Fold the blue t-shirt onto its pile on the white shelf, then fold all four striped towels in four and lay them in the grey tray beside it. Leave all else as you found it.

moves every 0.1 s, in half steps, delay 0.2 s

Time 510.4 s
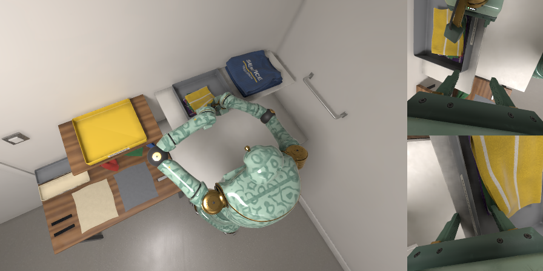C567 R538798424481594529456466583070e614776402 L513769389492592538543537418070e463731321

R515502505
R514502504
R512502505
R514502504
R513502502
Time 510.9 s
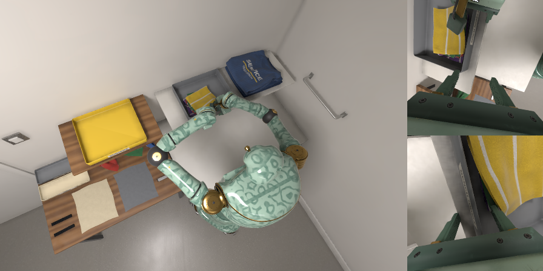C567 R541799426481594529456466583070e617777402 L513769389492592538543537418070e463731321

R513500502
R515500503e511508498
R515500503
R515500503
R515500503
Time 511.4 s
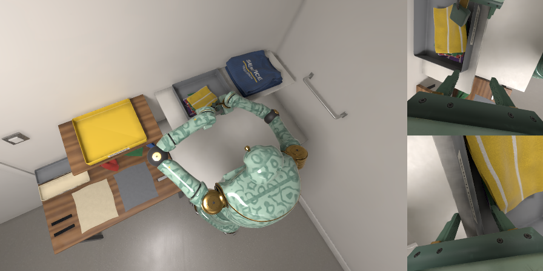C567 R545799427481594529457466583070e620778403 L513769389492592538543537418070e463730321

R515500503
R518500503
R517500502
R510498501
hold
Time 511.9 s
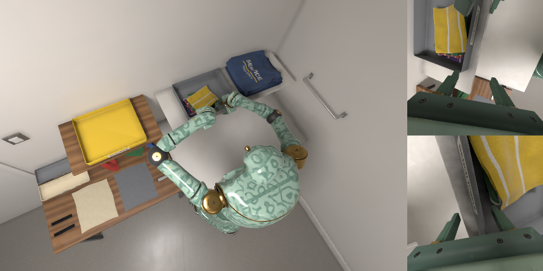C567 R549800428481594529457466583070e624778403 L513769389492592538543537418070e463730321

hold
hold
R502488499499500498500
R504476500
R505472501497500499500
R504470500496500498500
